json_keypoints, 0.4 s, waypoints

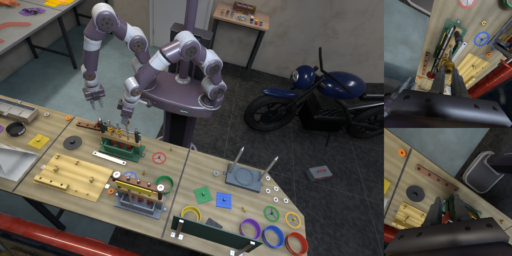R 227 -398 199, 1 0 -100, -72 70 -1, 30. L 329 -183 280, 6 -25 -97, 97 26 0, 19. Base. Camera 976 208 1132, -64 -6 -77, -25 96 13
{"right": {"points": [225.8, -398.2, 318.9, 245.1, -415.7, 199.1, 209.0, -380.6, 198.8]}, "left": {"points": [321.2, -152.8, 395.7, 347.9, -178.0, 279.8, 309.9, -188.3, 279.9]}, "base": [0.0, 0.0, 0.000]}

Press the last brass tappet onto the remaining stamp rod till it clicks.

{"right": {"points": [225.9, -398.2, 318.8, 245.2, -415.8, 199.0, 209.1, -380.8, 198.6]}, "left": {"points": [324.8, -152.1, 353.6, 342.8, -180.6, 238.0, 323.0, -185.9, 238.0]}, "base": [-0.2, -0.2, 0.000]}
